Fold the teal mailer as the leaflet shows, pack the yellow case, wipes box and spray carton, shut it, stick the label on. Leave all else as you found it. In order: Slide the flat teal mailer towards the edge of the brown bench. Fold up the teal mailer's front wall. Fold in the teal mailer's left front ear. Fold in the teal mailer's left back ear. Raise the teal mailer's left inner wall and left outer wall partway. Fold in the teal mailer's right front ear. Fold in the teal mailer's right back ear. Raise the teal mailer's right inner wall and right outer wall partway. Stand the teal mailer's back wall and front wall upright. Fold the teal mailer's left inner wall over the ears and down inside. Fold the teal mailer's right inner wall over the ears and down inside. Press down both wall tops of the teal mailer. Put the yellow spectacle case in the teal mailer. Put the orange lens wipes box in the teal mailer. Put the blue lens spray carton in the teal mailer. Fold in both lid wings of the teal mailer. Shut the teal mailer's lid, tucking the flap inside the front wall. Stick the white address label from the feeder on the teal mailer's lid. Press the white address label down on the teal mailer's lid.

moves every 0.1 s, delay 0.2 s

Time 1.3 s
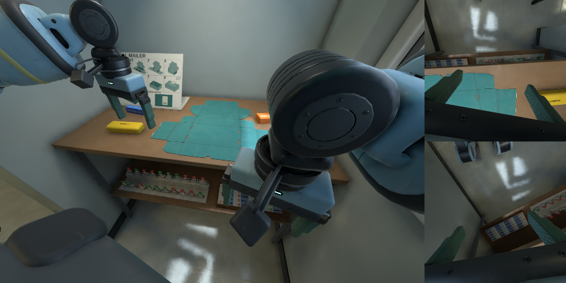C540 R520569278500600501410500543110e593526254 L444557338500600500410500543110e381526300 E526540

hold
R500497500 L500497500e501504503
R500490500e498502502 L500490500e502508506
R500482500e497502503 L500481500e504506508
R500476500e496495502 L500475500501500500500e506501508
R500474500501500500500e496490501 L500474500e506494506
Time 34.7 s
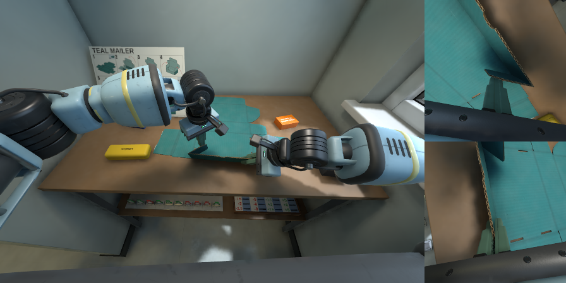C549 R526606320452579539509461591002e625556272 L491595333501600509418506443000e421543294 E498549

R501493501500500505500 L471501547495477483500
R501493501501500505500 L470507549495474482500
R502493500501500506500 L470508551496473482500
R502493500501501506500 L471507550496474482500
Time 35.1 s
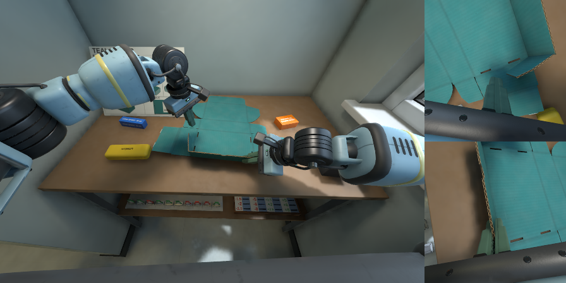C549 R527604320449577538510461592002e627555270 L480589351519598505439516423000e417542293 E498549

R502495500500501505500 L475506542496478485500
R501496500500500504500 L480505534497483488500
R501496500500500504500 L483504531498485490500
R501497500 L485519523499489490500
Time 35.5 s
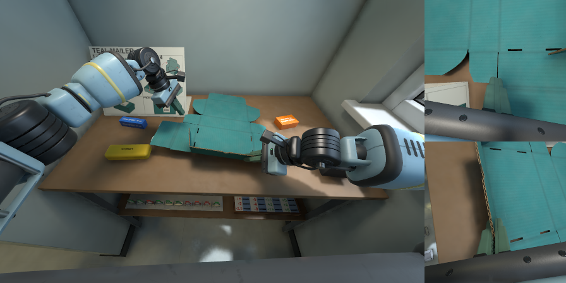C549 R528602320444573539513461591002e630555267 L469592370539592508474520406000e418547293 E498549

L489546509499495490500
L500553499499499493500
R500499500500500501500 L518530497
L526502498
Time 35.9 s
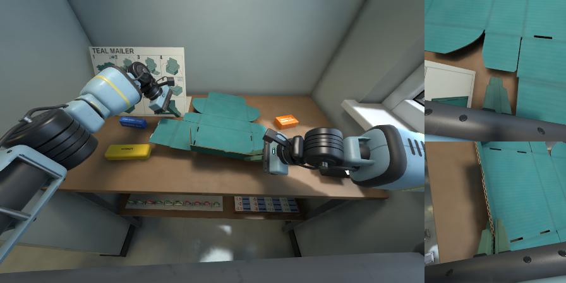C549 R528601320442571539514462591002e630555266 L463605377551585511489520403000e425553295 E498549

L520486499
R499501500500500500500 L512480501500500500500
R498503501500500499500 L512481500500501498500
R497505501500499497500 L516485500501500498500
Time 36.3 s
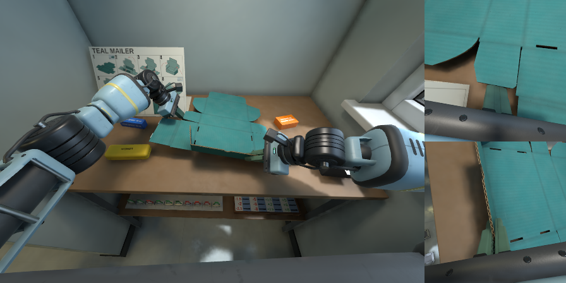C549 R528601320442571539515462591002e630555266 L471605377552585512489520403000e427556294 E498549

R497506500500499495500 L519491499502500498500
R497507500500499494500e491498511 L520497499503499500500
R497508500500499494500 L518502499503498502500
R498508500500499494500 L518505499502498503500
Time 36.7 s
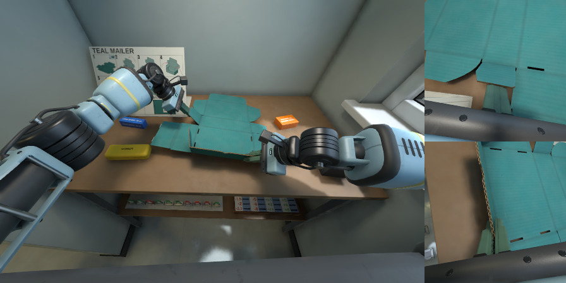C549 R528603320446575539513461591002e629556268 L478600377554583513490522403000e428554295 E498549

R497507499499499495500 L520508498502498504500
R498505500499499496500 L522509497502498505500
L522509498502498507500
L520510499501498509500
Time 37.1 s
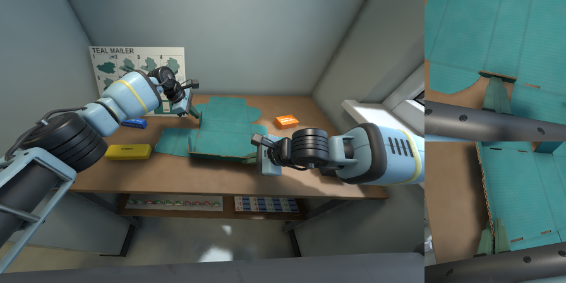C549 R527606320453579539510461592002e626555272 L486603376549585518491525404000e429555295 E498549

L517512499501498509500
L512512499501498508500
L507509499501498506500
L503505500500498504500
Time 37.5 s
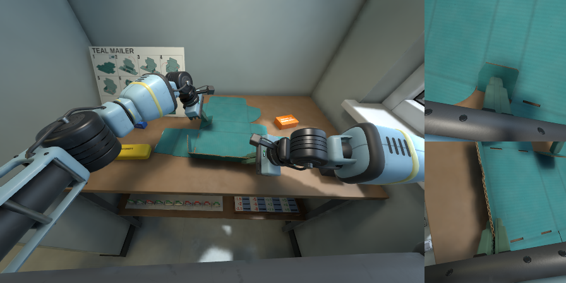C549 R527606320453579539509461592002e625555272 L493606375539590520491526404000e437554295 E498549

L501503500
L499492495500500500500
L496477485
L491464478
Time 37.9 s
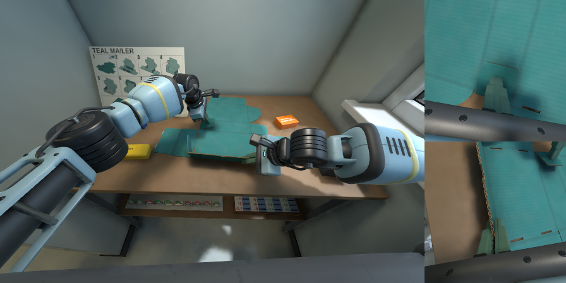C549 R527606320453579539509461592002e625555272 L496609375533592522492525404000e441554295 E498549

L485459475499500499500
L477458474498501498500
L463468478495501497500e454485490
L451480484493501495500
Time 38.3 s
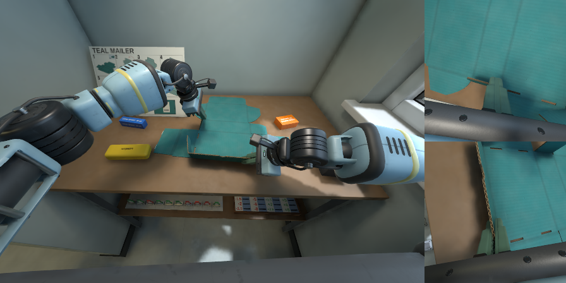C549 R527606320453579538509461592002e625555272 L491594365534592521492525404000e425548295 E498549

L444487488492501493500
L442489489491502493500
L442489489491502493500
L446489489492501494500
